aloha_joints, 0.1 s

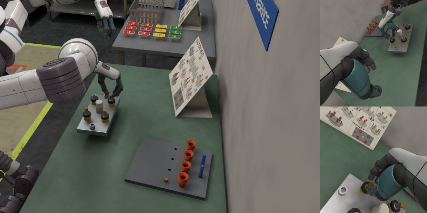R joints 141 3 -101 114 68 -84 109, 561 252 148, 1 0 -100, 100 9 1, 15, tips 21 40 153, 34 75 155, 9 75 154. L joints 105 109 -53 110 126 -79 -39, 453 579 303, 0 0 -100, -71 71 0, 50, tips 21 -23 153, 30 -93 155, 6 -94 154. Torso joints 375. Base. Camera 888 -952 981, -6 81 -59, 99 12 6
[1.825, 1.906, -0.928, 1.919, 2.203, -1.371, -0.687, 0.42, 0.021, -0.023, 0.153, 0.030, -0.093, 0.155, 0.006, -0.094, 0.154, 2.468, 0.045, -1.755, 1.981, 1.190, -1.470, 1.907, 0.13, 0.021, 0.040, 0.153, 0.034, 0.075, 0.155, 0.009, 0.075, 0.154, 0.375, 0.000, 0.000, 0.000]

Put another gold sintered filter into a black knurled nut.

[1.825, 1.906, -0.925, 1.921, 2.202, -1.372, -0.684, 0.41, 0.021, -0.023, 0.153, 0.030, -0.093, 0.155, 0.006, -0.094, 0.154, 2.498, 0.094, -1.740, 1.989, 1.217, -1.445, 1.841, 0.22, 0.021, 0.036, 0.153, 0.033, 0.080, 0.155, 0.009, 0.081, 0.154, 0.375, 0.000, 0.000, 0.000]
